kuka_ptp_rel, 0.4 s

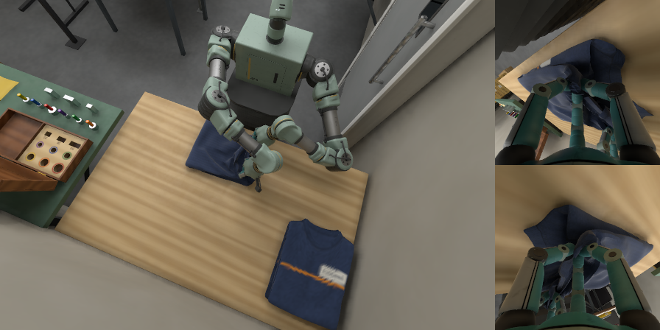R joints 104 -14 -113 67 -109 113 -52, 483 64 851, -1 -37 -93, -1 -93 37, 3, tips 0 -12 145, 7 5 143, -6 5 143. L joints 64 37 -61 139 -130 105 152, 330 51 857, -1 -46 -89, 0 89 -46, 4, tips 0 11 145, 8 -5 144, -8 -5 144. Torso joints 254. Base. Camera 779 144 1822, -32 -8 -94, -35 93 4

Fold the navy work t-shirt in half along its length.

R: PTP_REL {A1 -0.33, A2 -0.62, A3 -0.16, A4 -0.78, A5 0.03, A6 -0.06, A7 -0.08}
R: GRIP(0.0)
L: PTP_REL {A1 -0.62, A2 0.86, A3 0.05, A4 -0.07, A5 0.06, A6 -0.51, A7 -0.78}
L: GRIP(0.0)
